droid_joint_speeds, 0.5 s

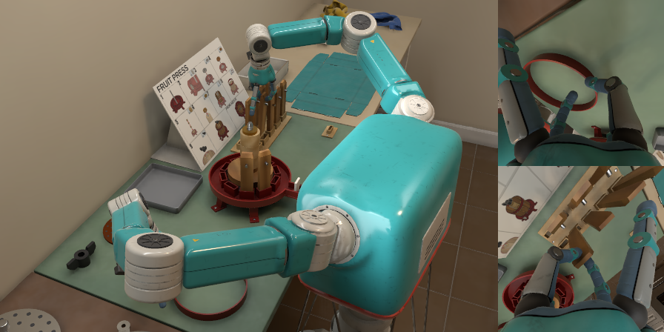R joints 113 61 -97 85 106 -92 -146, 535 -297 962, 3 -20 -98, -99 -17 0, 5, tips 0 -7 121, 89 0 114, 0 11 122, -88 0 115. L joints 95 87 -99 112 -61 77 68, 368 352 833, -29 -18 -94, 79 52 -34, 20, tips 0 17 123, 96 0 108, 0 -16 123, -93 0 111. Torso joints 316. Base. Camera -257 950 1760, 45 -67 -59, -83 -56 0

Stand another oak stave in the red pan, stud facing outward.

[0.14, -0.76, 0.00, -0.89, 0.33, -0.34, 0.95, 1.00, 0.000, 0.000, 0.003, -0.013, 0.000, 0.008, 0.000, 0.000, 0.000, 0.012, 0.000, 0.008, 0.00, 0.00, 0.00, 0.00, 0.00, 0.00, 0.00, 0.84, 0.000, 0.000, 0.000, 0.000, 0.000, 0.000, 0.000, 0.000, 0.000, 0.000, 0.000, 0.000, 0.000, 0.000, 0.000, 0.000]
